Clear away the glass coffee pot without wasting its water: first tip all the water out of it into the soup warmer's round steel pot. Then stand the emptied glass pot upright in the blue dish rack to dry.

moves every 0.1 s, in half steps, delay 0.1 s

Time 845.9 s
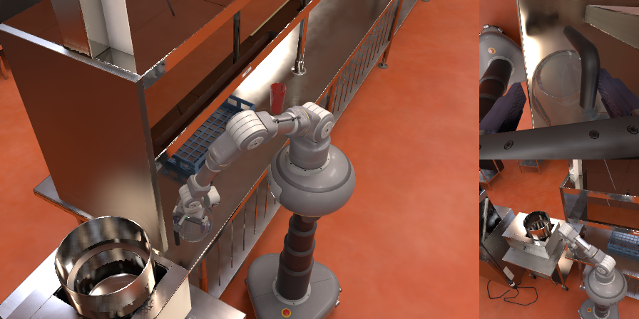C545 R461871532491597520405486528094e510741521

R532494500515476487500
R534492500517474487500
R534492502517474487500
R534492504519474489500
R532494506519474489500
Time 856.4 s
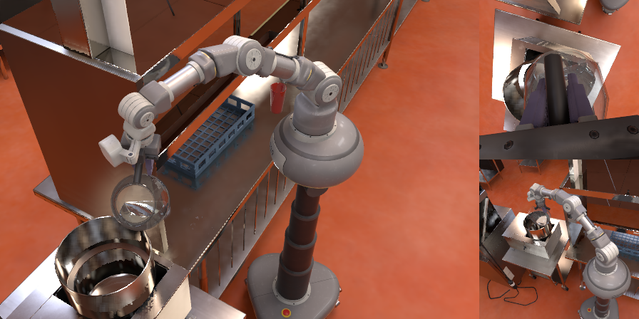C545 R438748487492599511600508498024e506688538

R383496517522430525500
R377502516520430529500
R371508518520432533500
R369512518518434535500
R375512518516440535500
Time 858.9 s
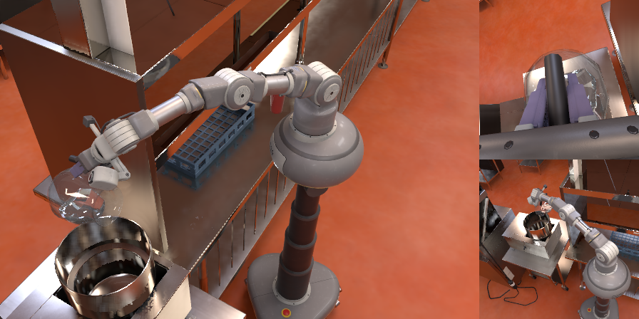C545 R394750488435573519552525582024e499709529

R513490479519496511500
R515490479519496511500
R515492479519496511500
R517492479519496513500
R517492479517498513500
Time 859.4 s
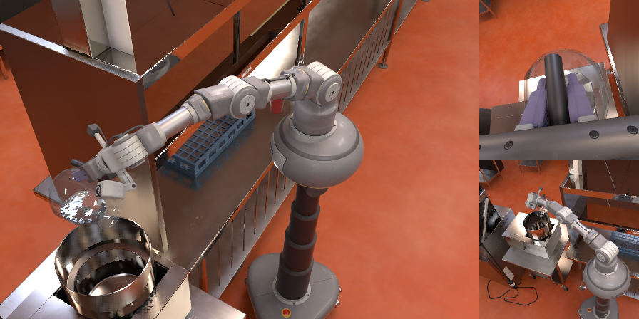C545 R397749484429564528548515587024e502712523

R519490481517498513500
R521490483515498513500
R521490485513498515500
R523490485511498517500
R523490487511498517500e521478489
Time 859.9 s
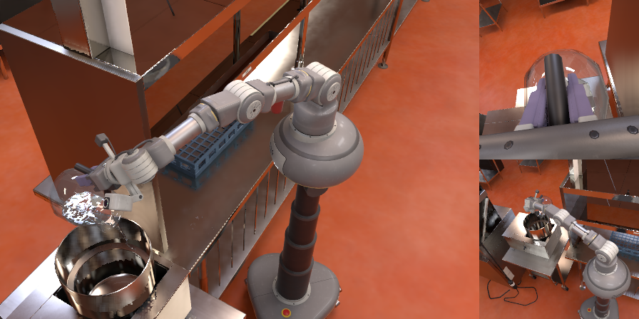C545 R400749480423554534545510589024e506712518

R525492487511498517500
R525494487509498517500
R525494487509498517500
R527496488509498517500
R527496490509498517500
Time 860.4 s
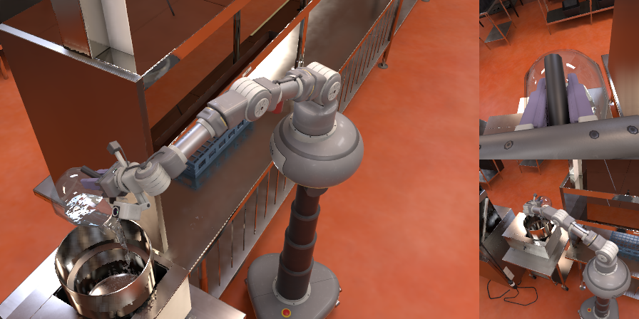C545 R403748477417543536543509590024e511708516

R527496488509498519500
R529496490509498519500
R531496488511498521500
R533494486511498521500
R533494484511498523500
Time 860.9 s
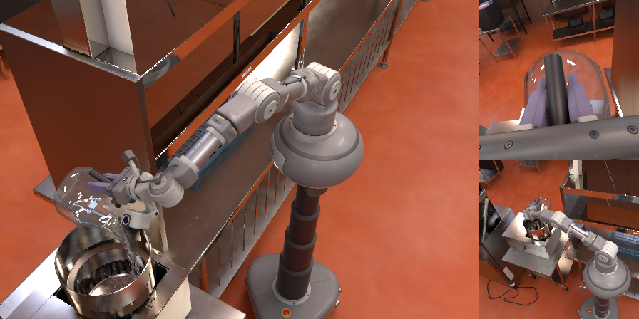C545 R409748475412529537541508591024e516706512

R533494486511498523500
R533498488511498523500
R533498488511498521500
R531500488509498521500
R529500488509498519500
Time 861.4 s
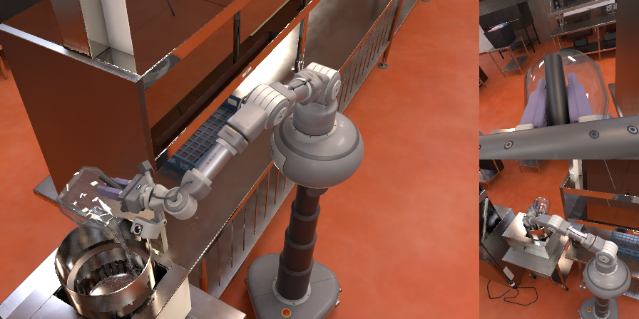C545 R415748472408513537538507592024e522707507

R521500491507498514500
hold
hold
hold
R502496502500500502500
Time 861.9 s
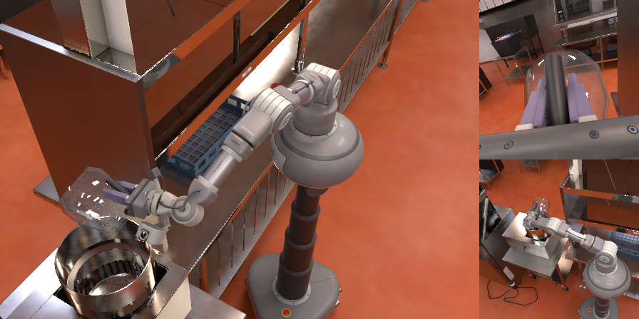C545 R418748470407506536537507593024e525709505

hold
hold
hold
hold
hold
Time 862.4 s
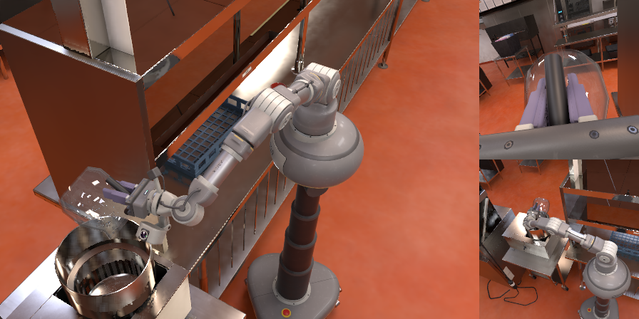C545 R418748470407506536537507593024e525708505

hold
hold
hold
hold
hold
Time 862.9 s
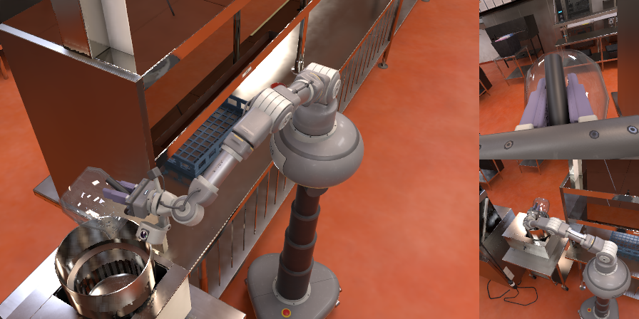C545 R418748470407506536537507593024e525708505

hold
hold
hold
hold
hold
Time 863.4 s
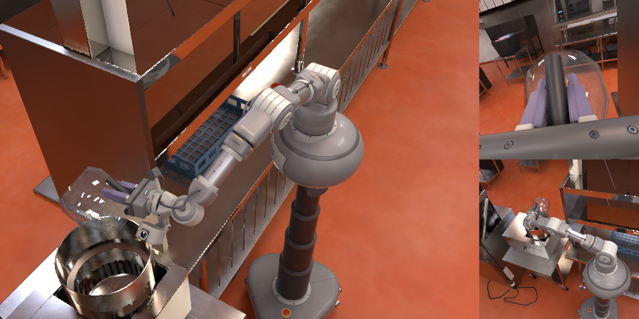C545 R418748470407506536537507593024e525708505

hold
hold
hold
hold
hold
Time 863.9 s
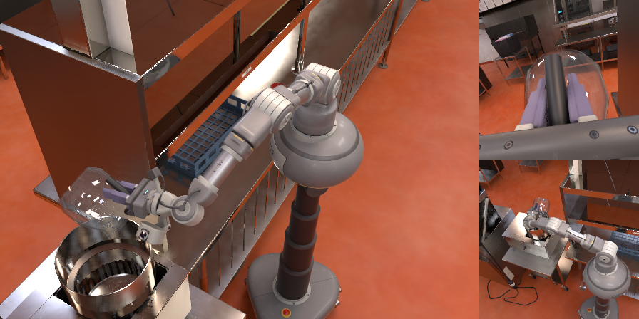C545 R418748470407506536537507593024e525708505

hold
hold
hold
hold
hold
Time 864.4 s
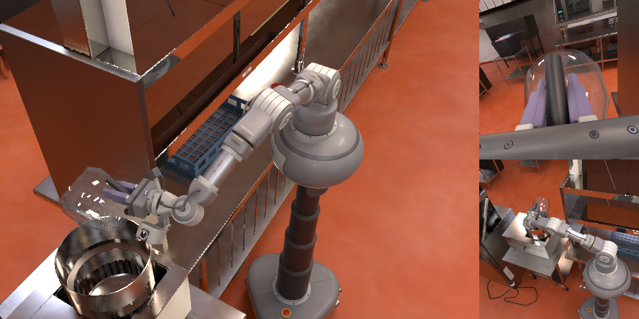C545 R418748470407506536537507593024e525708505

hold
hold
hold
hold
hold
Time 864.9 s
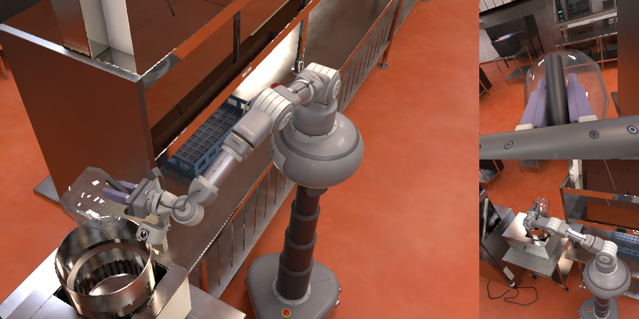C545 R418748470407506536537507593024e525708505

hold
hold
hold
hold
hold
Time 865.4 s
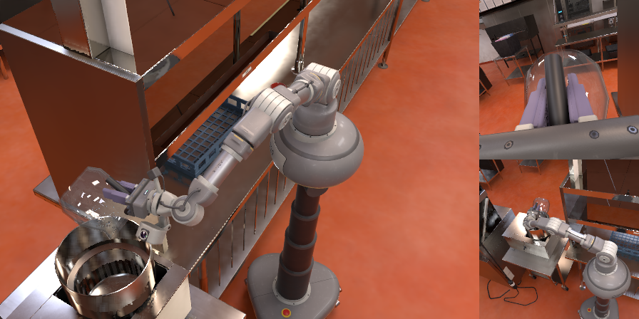C545 R418748470407506536537507593024e525708505

hold
hold
hold
hold
hold
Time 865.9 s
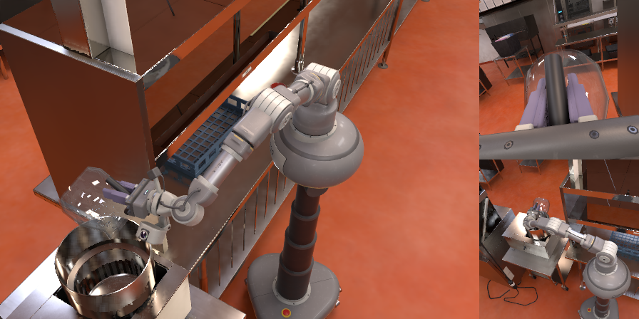C545 R418748470407506536537507593024e525708505

hold
hold
hold
hold
hold
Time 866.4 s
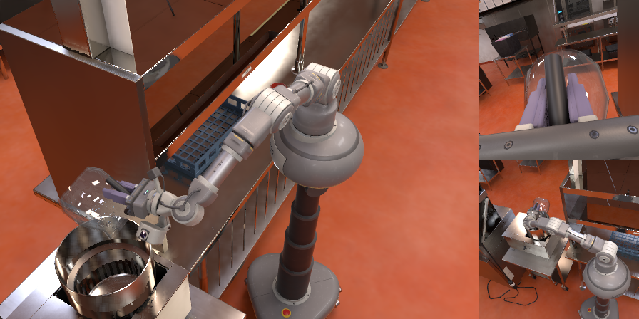C545 R418748470407506536537507593024e525708505

hold
hold
hold
hold
hold
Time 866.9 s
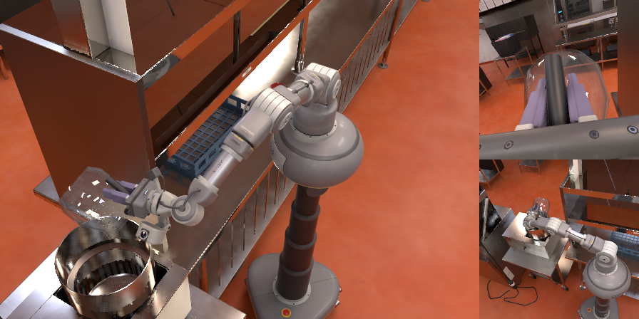C545 R418748470407506536537507593024e525708505

hold
hold
hold
hold
hold
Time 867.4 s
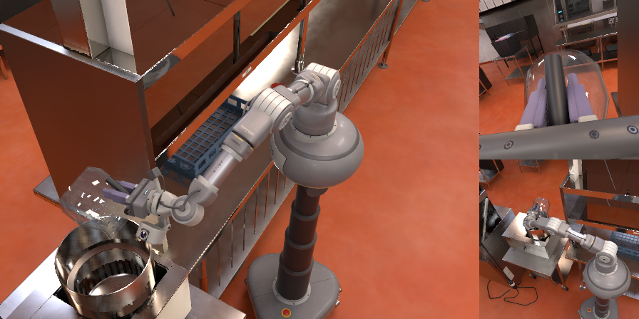C545 R418748470407506536537507593024e525708505

hold
hold
hold
hold
hold
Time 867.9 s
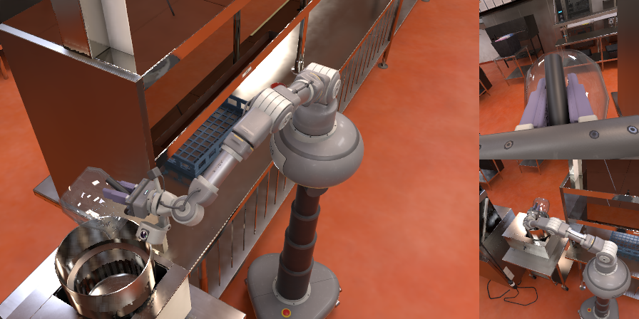C545 R418748470407506536537507593024e525708505

hold
hold
hold
hold
hold
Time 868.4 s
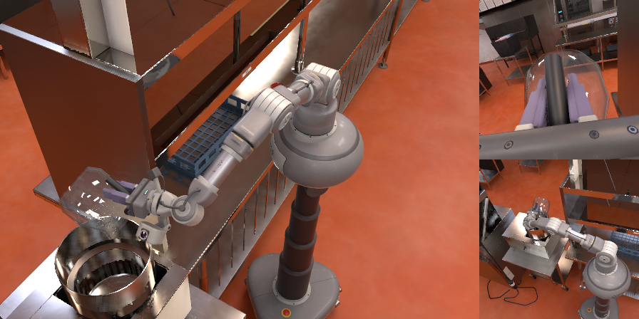C545 R418748470407506536537507593024e525708505

hold
hold
hold
hold
hold
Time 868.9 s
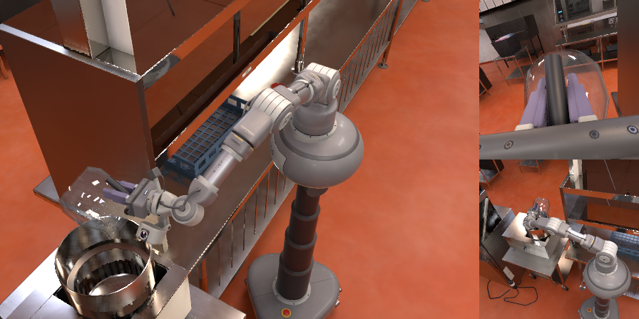C545 R418748470407506536537507593024e525708505

hold
hold
hold
hold
hold
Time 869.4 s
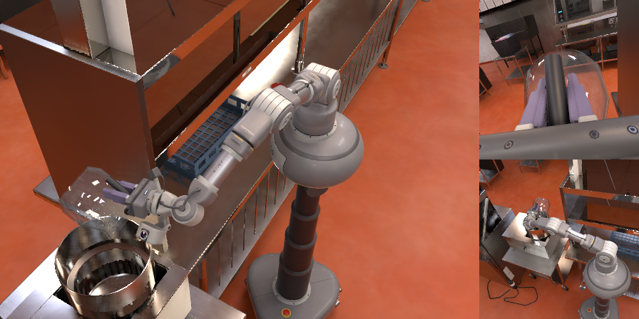C545 R418748470407506536537507593024e525708505

hold
hold
hold
hold
hold
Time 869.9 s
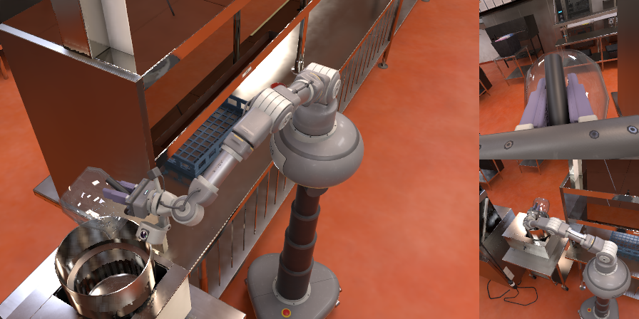C545 R418748470407506536537507593024e525708505

hold
hold
hold
hold
hold
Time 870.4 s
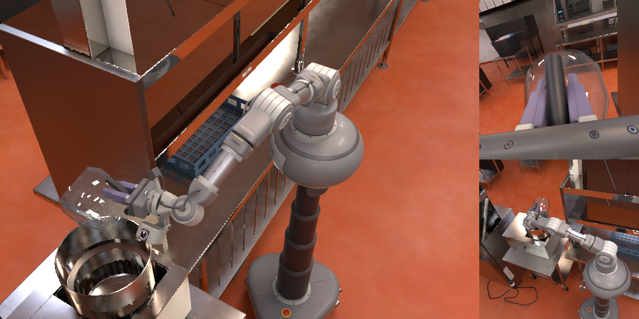C545 R418748470407506536537507593024e525708505

hold
hold
hold
hold
hold
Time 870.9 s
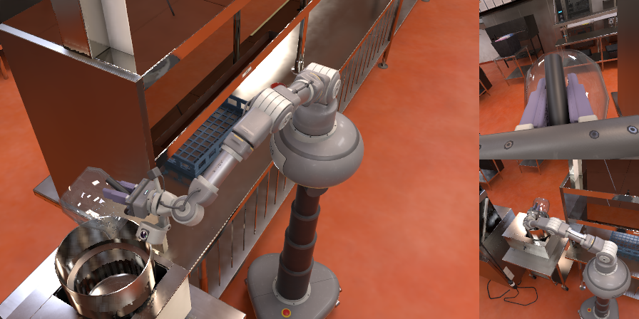C545 R418748470407506536537507593024e525708505

hold
hold
hold
hold
hold
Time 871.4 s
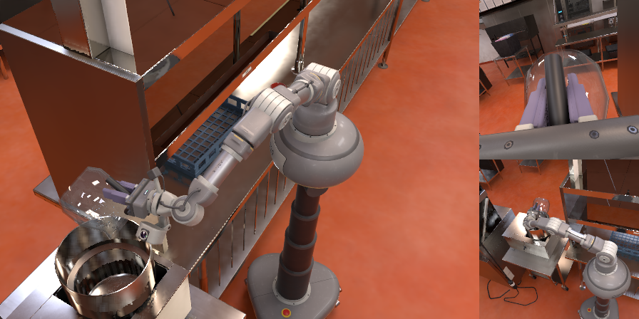C545 R418748470407506536537507593024e525708505

hold
hold
hold
hold
hold
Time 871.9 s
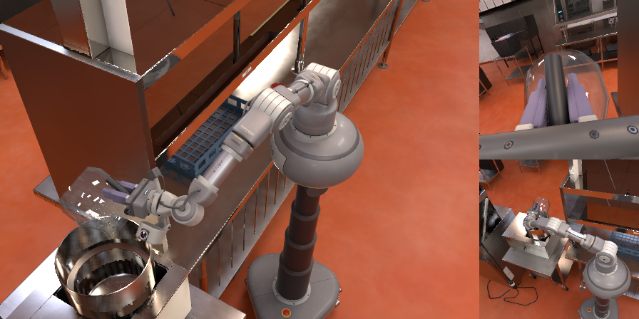C545 R418748470407506536537507593024e525708505

hold
hold
hold
hold
hold
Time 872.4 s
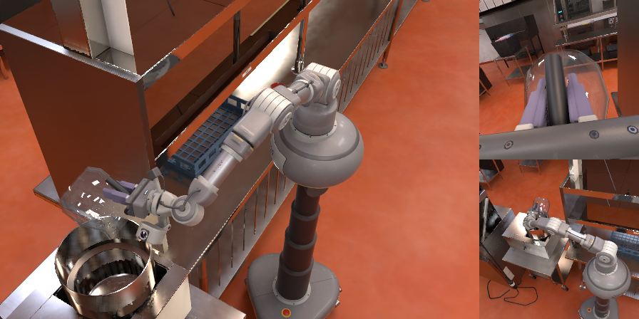C545 R418748470407506536537507593024e525708505

hold
hold
hold
hold
hold
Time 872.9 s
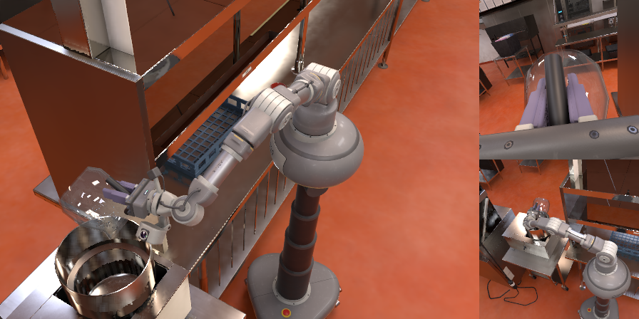C545 R418748470407506536537507593024e525708505

hold
hold
hold
hold
hold
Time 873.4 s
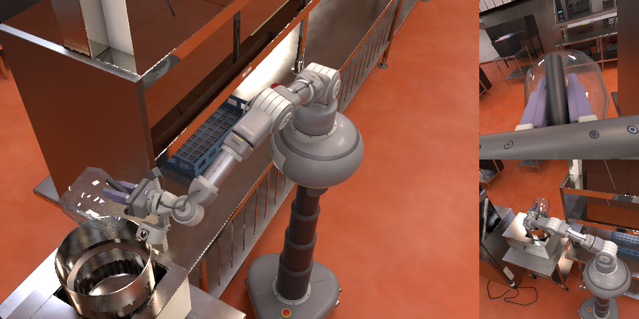C545 R418748470407506536537507593024e525708505

hold
hold
hold
hold
hold
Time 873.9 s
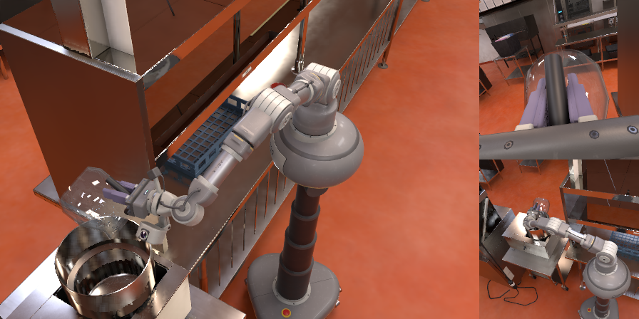C545 R418748470407506536537507593024e525708505

hold
hold
hold
hold
hold
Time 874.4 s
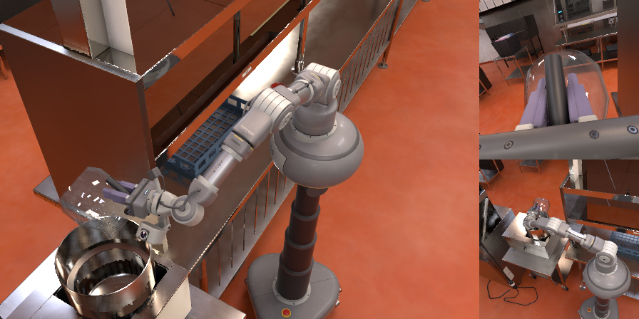C545 R418748470407506536537507593024e525708505

hold
hold
hold
hold
hold
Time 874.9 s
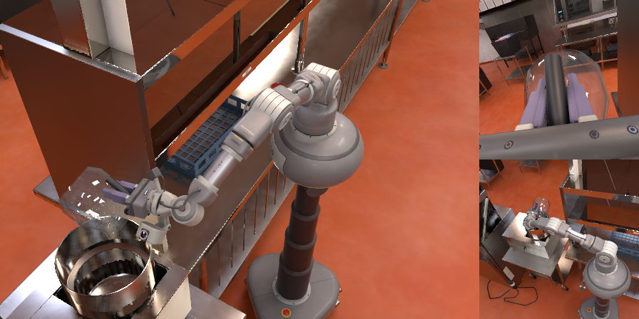C545 R418748470407506536537507593024e525708505

hold
hold
hold
hold
hold
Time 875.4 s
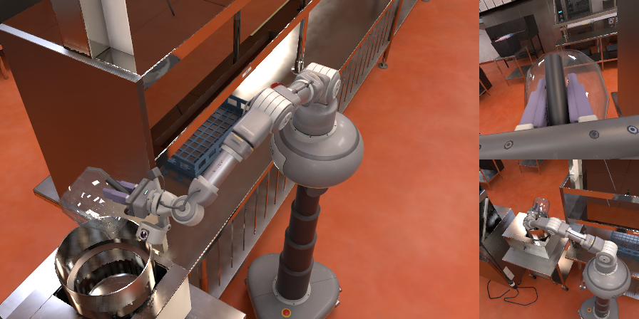C545 R418748470407506536537507593024e525708505

hold
hold
hold
hold
hold
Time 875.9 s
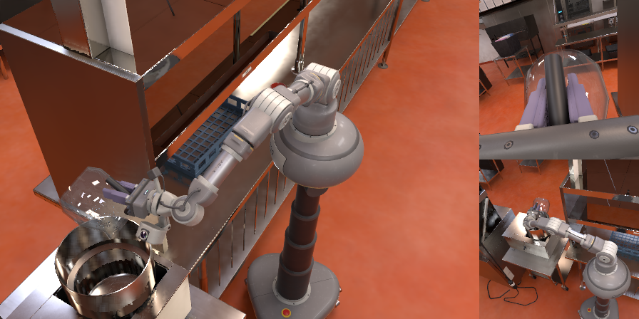C545 R418748470407506536537507593024e525708505

hold
hold
hold
hold
hold
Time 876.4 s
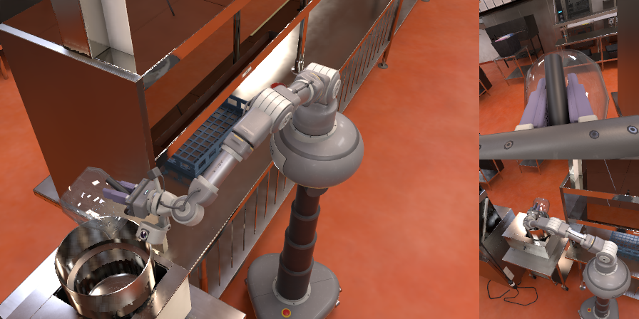C545 R418748470407506536537507593024e525708505

hold
hold
hold
hold
hold
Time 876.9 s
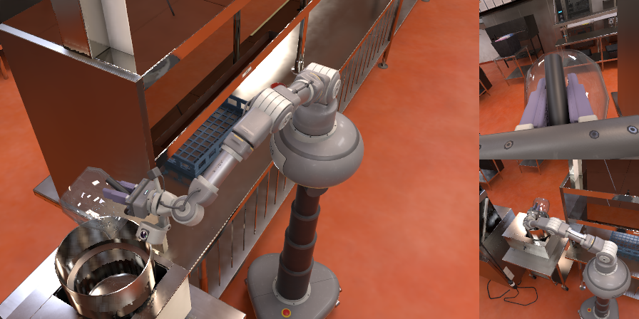C545 R418748470407506536537507593024e525708505

hold
hold
hold
hold
hold
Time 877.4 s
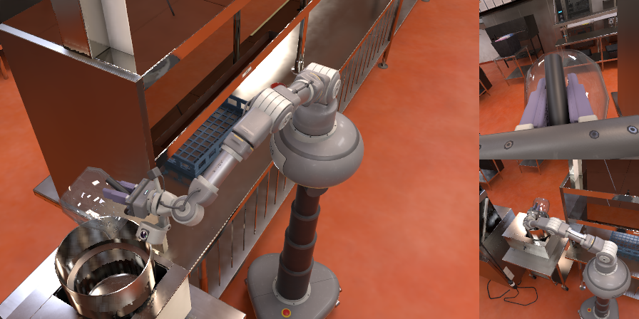C545 R418748470407506536537507593024e525708505

hold
hold
hold
hold
hold
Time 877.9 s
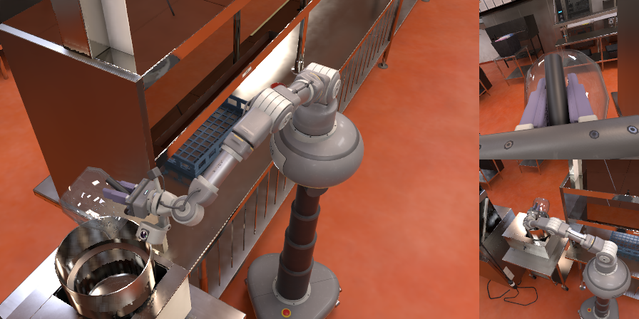C545 R418748470407506536537507593024e525708505

hold
hold
hold
hold
hold
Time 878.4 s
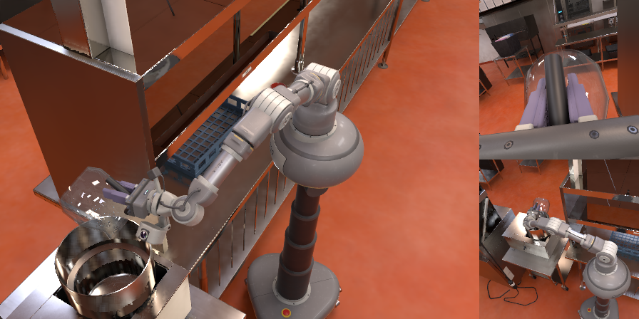C545 R418748470407506536537507593024e525708505

hold
hold
hold
hold
hold
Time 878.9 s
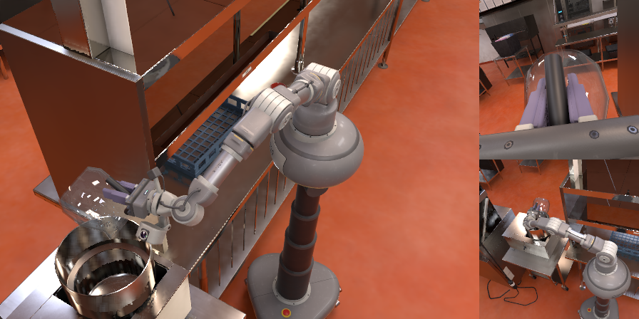C545 R418748470407506536537507593024e525708505

hold
hold
hold
hold
hold
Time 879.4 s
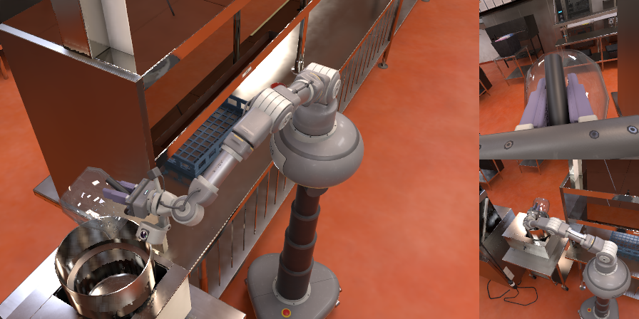C545 R418748470407506536537507593024e525708505

hold
hold
hold
hold
hold
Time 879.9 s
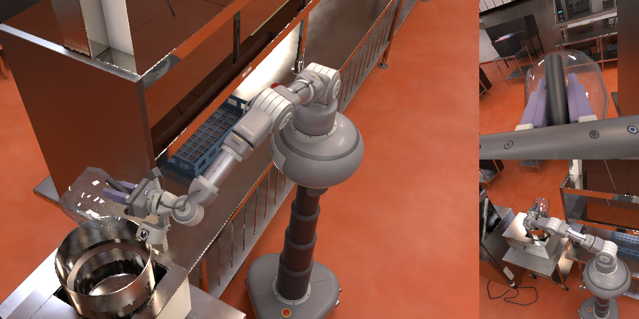C545 R418748470407506536537507593024e525708505

hold
hold
hold
hold
hold
